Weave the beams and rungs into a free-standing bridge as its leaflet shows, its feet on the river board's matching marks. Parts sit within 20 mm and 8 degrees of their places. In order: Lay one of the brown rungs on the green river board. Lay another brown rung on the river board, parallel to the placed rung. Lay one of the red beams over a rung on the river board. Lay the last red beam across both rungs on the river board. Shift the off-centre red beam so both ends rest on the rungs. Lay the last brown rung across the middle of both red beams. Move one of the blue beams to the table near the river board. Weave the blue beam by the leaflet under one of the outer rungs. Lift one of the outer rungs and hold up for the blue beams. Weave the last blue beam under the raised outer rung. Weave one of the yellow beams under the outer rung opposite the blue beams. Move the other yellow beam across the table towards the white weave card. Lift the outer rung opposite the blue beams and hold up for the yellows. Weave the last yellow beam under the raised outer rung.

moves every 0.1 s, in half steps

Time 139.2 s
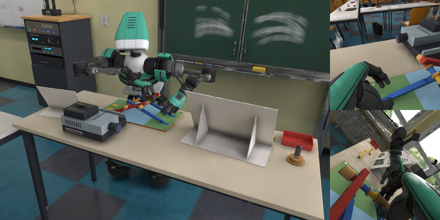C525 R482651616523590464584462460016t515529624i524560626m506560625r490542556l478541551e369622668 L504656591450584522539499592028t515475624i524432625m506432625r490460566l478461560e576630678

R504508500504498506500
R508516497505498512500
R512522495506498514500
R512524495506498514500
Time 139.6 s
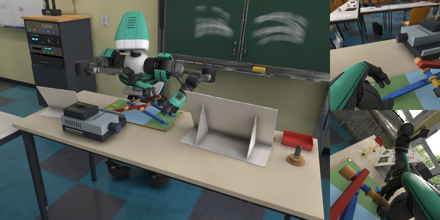C525 R483655615517593467587470460016t515529624i524560626m506560625r490542556l478541551e372620667 L504656591450584522539499592028t515475624i524432625m506432625r490460566l478461560e576630678

R511524496506498514500
R510522498505500513500
R508520497505500512500
R506516496504500511500 L500498500
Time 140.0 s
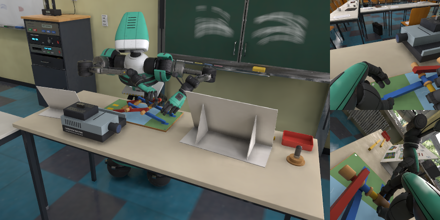C525 R485660614509595471589480459016t515529624i524560626m506560625r490542556l478541551e378619665 L504656591450584522539499592028t515475624i524432625m506432625r490460566l478461560e576630678

R505514498505500509500
R504512500503500508500
R504510500504500506500
R503508499502500505500
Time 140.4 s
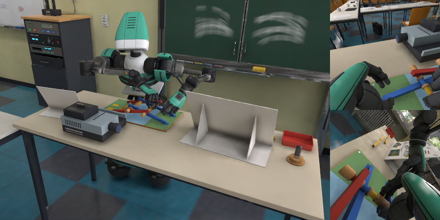C525 R485662614504596474590485459016t515529624i524560626m506560625r490542556l478541551e381619664 L504656591450584522539499592028t515475624i524432625m506432625r490460566l478461560e576630677

R503506499
hold
hold
hold
Rt501511497i499495498m500495497 L500500500
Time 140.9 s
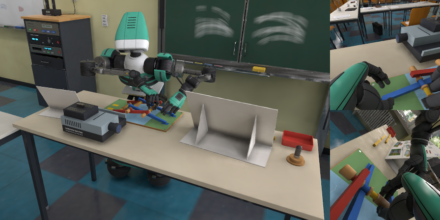C525 R486663614503596474590486459016t515529624i524560626m506560625r490542556l478541551e382619664 L504656591450584522539499592028t515475624i524432625m506432625r490460566l478461560e576630677

Rt500499500i500499500m500499500
Ri500501500m500501500
Rt500499500i500502500m500502500
Rt500499500i500502500m500502500
Rt500498500i500503500m500503500
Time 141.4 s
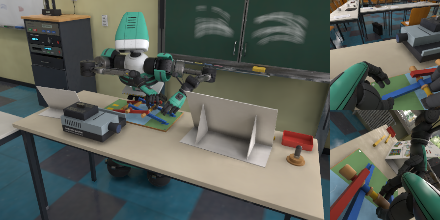C525 R486663614503596474590486459021t515526624i524563626m506562625r490542556l478541551e382619664 L504656591450584522539499592028t515475624i524432625m506432625r490460566l478461560e576630677

Rt500492500i500511499m500509500r500500503l500500502
Rt500494500i500509499r500499504l500499503
Rt500498500r501497504l501498506
Ri500501500r500499505l500499503
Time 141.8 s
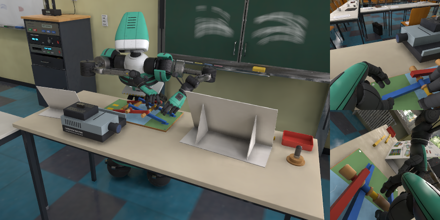C525 R486663614503596474590486459035t515521624i524572625m506571625r490540561l478540555e382619664 L504656591450584522539499592028t515475624i524432625m506432625r490460566l478461560e576630677

Rr500499505l500500502
Rt500501500r500500504l500500502
hold
Rr500500501
Rr500500501l501500502
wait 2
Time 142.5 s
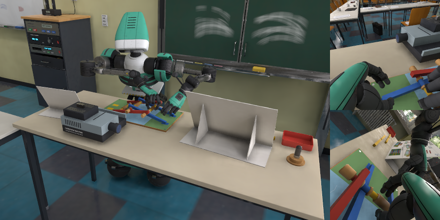C525 R486663614503596474590486459034t515522624i524572626m506571625r490540566l479540559e382619664 L504656591450584522539499592028t515475624i524432625m506432625r490460566l478461560e576630677

hold
R499490502l500499500
R499472502e501480503
R496454500502504501500
R488446496504512500500
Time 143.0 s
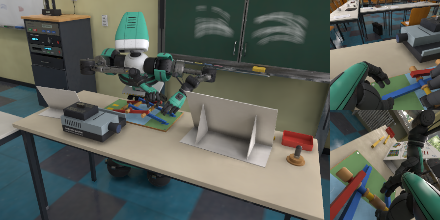C525 R485658614503596474590486458034t515522624i524572626m506571625r490540566l479539559e382616664 L504656591450584522539499592028t515475624i524432625m506432625r490460566l478461560e576629677

R480458495507522499500 L496496504499498497500
R471476490508530497500 L488490512497498492500
R467490490510534498500 L478480522494498486500
R465496489510534498500 L466470532490498479500
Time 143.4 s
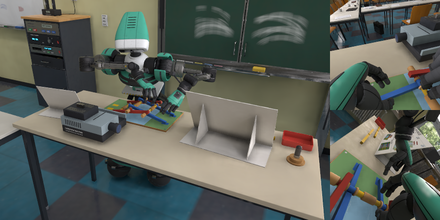C525 R480653612499598479580488442034t515522624i524572626m506571625r490540566l479539559e381612665 L502654593454587520537499593028t515475624i524432625m506432625r490460566l478461560e576629678

R465496489509534495500 L458462540490496475500
R465498489509536495500e490486506 L455460540488496474500
R465498489509536495500e490486506 L463466535491496478500
R465496489509534495500e490486506 L472476526493498483500
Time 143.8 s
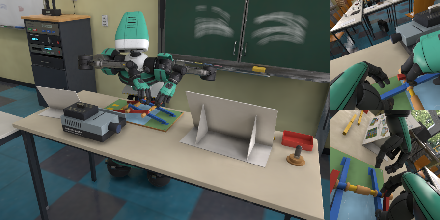C525 R473652610498599486563490423034t515522624i524572626m506571625r490540566l479539559e378610666 L494648601469594512534500594028t515475624i524432625m506432625r490460566l479461560e575627676

R465498489507534495500 L483488516496500489500
R465496489507534495500 L492492507
R470498492507530495500
R479498494504522496500
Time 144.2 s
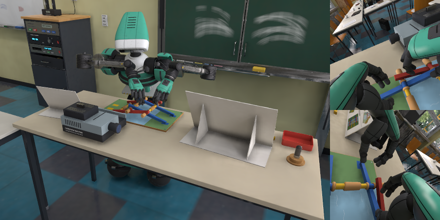C525 R466652609500600491544492410034t515522624i524572626m506571625r490540566l479539559e376609667 L492646603474596510534500594028t515475624i524432625m506432625r490460566l479461560e575626675

R488498496503514499500
hold
R500498500
R500500500
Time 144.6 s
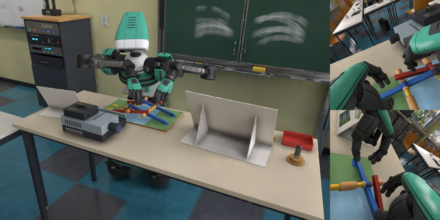C525 R465652608499600493538493408034t515522624i524572626m506571625r490540566l479539559e376608667 L492646603474596510534500594028t515475624i524432625m506432625r490460566l479461560e575626675

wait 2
B499502500
B498505499
B497510499
B497515499
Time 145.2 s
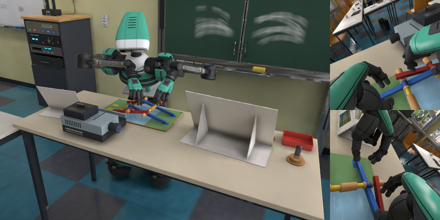C525 R466652608500600493538493408034t515522624i524572626m506571625r490540566l479539559e378608668 L494646603474596510535500594028t515475624i524432625m506432625r490460566l479461560e577626675

B495519498
B494523497
B493527497
B492531497
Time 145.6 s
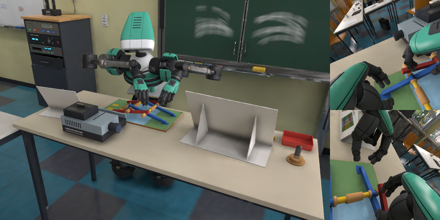C525 R474652608500600493537493407034t515522624i524572626m506571625r490540566l479539559e387608667 L502646602474596510535500594028t515475624i524432625m506432625r490460566l479461560e586626673

B491534496
B490538496
B489542496
B488545495
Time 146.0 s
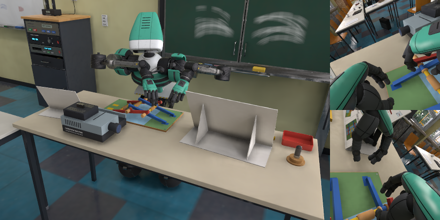C525 R488652606499600493536493407034t515522624i524572626m506571625r490540566l479539559e401608667 L516646600474596511536500593028t515475624i524432625m506432625r490460566l479461560e600626671

B487548494
B487551495
B486553495
B486555494
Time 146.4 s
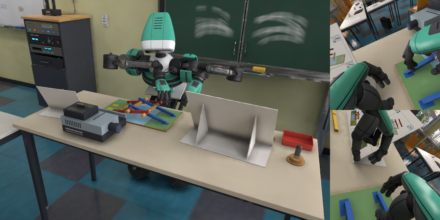C525 R507652605499600493535493407034t515522624i524572626m506571625r490540566l479539559e421608667 L535646599474596511538500593028t515475624i524432625m506432625r490460566l479461560e620626668

B485557493
B485559494
B484560494
B484560494
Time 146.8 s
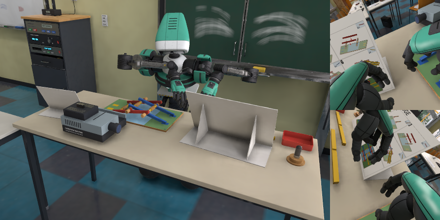C525 R529652603499600493533493406034t515522624i524572626m506571625r490540566l479539559e444608666 L556646596474596511539500592028t515475624i524432625m506432625r490460566l479461560e643626664

B484561493
B484561493
B484561493
B484561494
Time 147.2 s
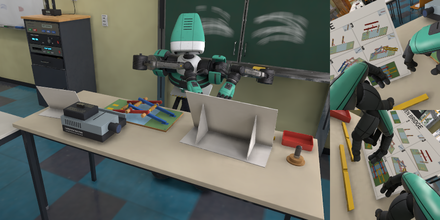C525 R552652600499600493532493405034t515522624i524572626m506571625r490540566l479539559e467608666 L579646593474596512541500591028t515475624i524432625m506432625r490460566l479461560e666626659

B484561494
B485559494
B485557494
B486556494
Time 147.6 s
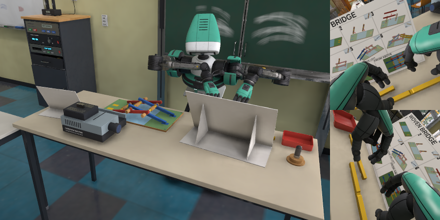C525 R574652597499600493530493405034t515522624i524572626m506571625r490540566l479539559e491608664 L601646589474596512542500591028t515475624i524432625m506432625r490460566l479461560e689626654

B486554494
B487552494
B487549495
B487547495
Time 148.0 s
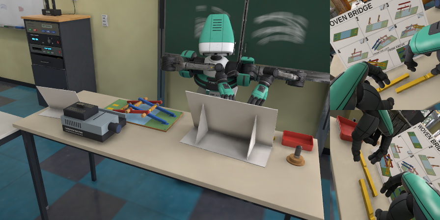C525 R593652594499600493528493404034t515522624i524572626m506571625r490540566l479539559e511608662 L620646586475596513544500590028t515475624i524432625m506432625r490460566l479461560e710626649

B488543496
B489540495
B491537496
B491534496
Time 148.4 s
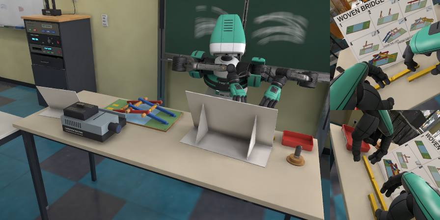C525 R608652592498600493527493404034t515522624i524572626m506571625r490540566l479539559e527608661 L635646583475596513545500589028t515475624i524432625m506432625r490460566l479461560e726626645

B492529497
B493525498
B495521498
B496517498
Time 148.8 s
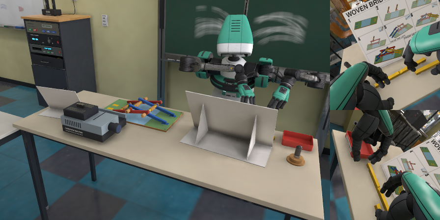C525 R618652590498600493526493404034t515522624i524572626m506571625r490540566l479539559e538608660 L645646581475596513546500589028t515475624i524432625m506432625r490460566l479461560e736626643

B497512498
B498508499
hold
hold
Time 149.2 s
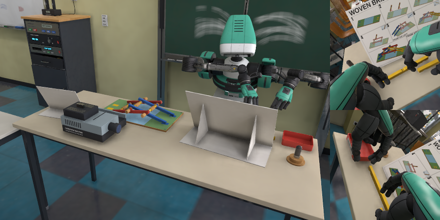C525 R622652589498600493526493404034t515522624i524572626m506571625r490540566l479539559e541608659 L648646580475596513546500589028t515475624i524432625m506432625r490460566l479461560e739626642

hold
R482502505501506498500t500502500i500499500
R465506507502514496500t500507499i500496499m500497499r500500499
R439512515504524493500t500502500i500497500m500498500r500501500
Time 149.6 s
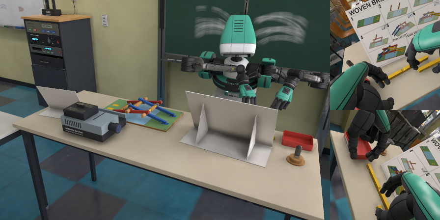C525 R618652590499600493522494403031t515525624i524570625m506570625r490540566l479539559e539609660 L648646580475596513546500589028t515475624i524432625m506432625r490460566l479461560e739626642

R420516516504530491500t500505499i500497500m500498500
R408520519504534491500t501511497i499494499m500495499r500500497l500501498e440508540
R405520520504536491500t500499500i499500500m500499500r500499500l500500501e443506543
R407518521504536491500i500502500l500500501e443508548
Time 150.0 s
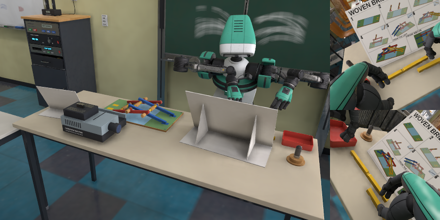C525 R601656594505600495499495400019t516532623i523565625m506566624r490540564l478539558e527611668 L648646580475596513546500589028t515475624i524432625m506432625r490460566l479461560e739626642

R409518522503536490500m500502501r500500502e447512548
R407520521503536490500e447514552
R407520521503536490500e452516552
R409518522501534489500e455516556
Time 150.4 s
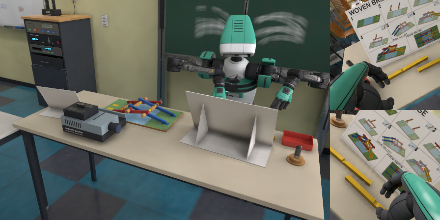C525 R583660598511599495474498403027t515526624i524568625m506568625r490540566l478539560e517614678 L648646580475596513546500589028t515475624i524432625m506432625r490460566l479461560e739626642

R413520522501532489500e460518554
R429514516499526493500e472512542
R453510510500520496500
R477504506501510498500
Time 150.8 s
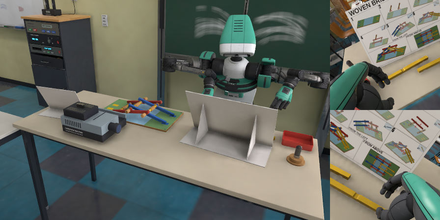C525 R569663601515598492456499410027t515526624i524568625m506568625r490540566l478539560e510616687 L648646580475596513546500589028t515475624i524432625m506432625r490460566l479461560e739626642

hold
hold
hold
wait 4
R503516499
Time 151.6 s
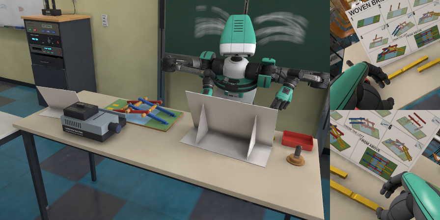C525 R568663601516598492455500411027t515526624i524568625m506568625r490540566l478539560e510616688 L648646580475596513546500589028t515475624i524432625m506432625r490460566l479461560e739626642

R504534500
R504550500
R503552499
R502546501
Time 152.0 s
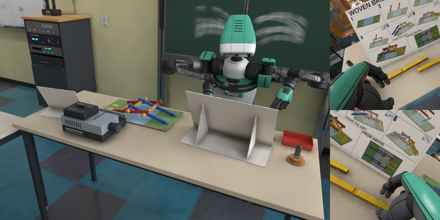C525 R569672601516598492455500411027t515526624i524568625m506568625r490540566l478539560e510620687 L648646580475596513546500589028t515475624i524432625m506432625r490460566l479461560e739626642

R499532502
R500516500
hold
hold
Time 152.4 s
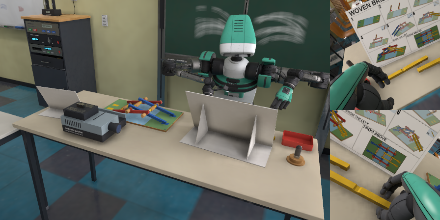C525 R569675601515598491455499411027t515526624i524568625m506567624r490540566l478539560e510622687 L648646580475596513546500589028t515475624i524432625m506432625r490460566l479461560e739626642

Rm500502501
R501506503
R501504503m500503502
R501500503e500492500
R499500502
hold
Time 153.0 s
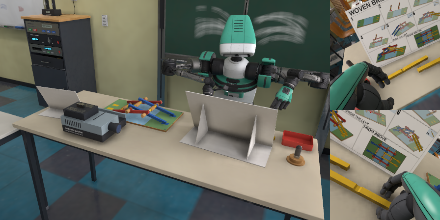C525 R569675601515598492455500411028t515526624i524568625m506568625r490540566l478539560e510621687 L648646580475596513546500589028t515475624i524432625m506432625r490460566l479461560e739626642

hold
Rt500504500i500496500m500496500 L482508491498500495500
L463520480494498490500
R500502500t500504500i500496500m500495500 L440536464491496482500
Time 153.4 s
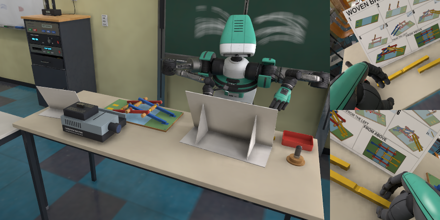C525 R569675601515598492455500411022t515528624i524565625m506565625r490540566l478539560e510621687 L645648579478597512546500589028t515475624i524432625m506432625r490460566l479461560e737623638

Rt500503500i500496500m500496500 L423544453488494479500
Rt500503500i500496500m500496500 L411548449487494476500
Rt500503500i500496500m500496500 L413548450487494476500e408442419
Rt500503500i500496500m500496500 L430540461490496479500
